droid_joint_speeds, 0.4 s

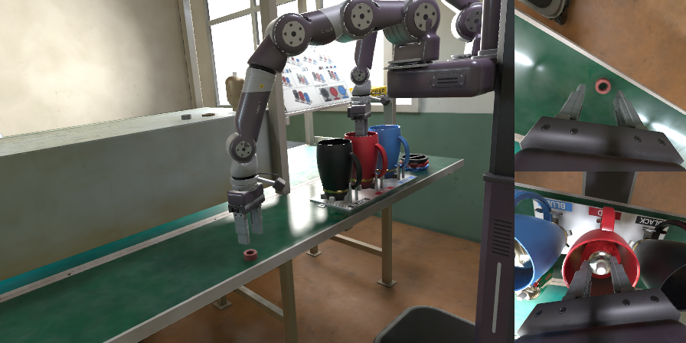R joints -31 34 43 92 1 11 10, 347 -13 942, 0 0 -100, -34 94 0, 36. L joints 64 86 1 71 0 22 -44, 260 595 814, 0 0 -100, -34 94 0, 53. Torso joints 868. Base. Camera -418 1100 1197, 75 -61 -25, -64 -76 -9

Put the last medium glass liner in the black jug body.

[0.00, -0.13, -0.03, 0.09, 0.00, 0.07, 0.01, 0.62, 0.00, 0.00, 0.00, 0.00, 0.00, 0.00, 0.00, 0.43, 0.000, 0.000, 0.000, 0.000]
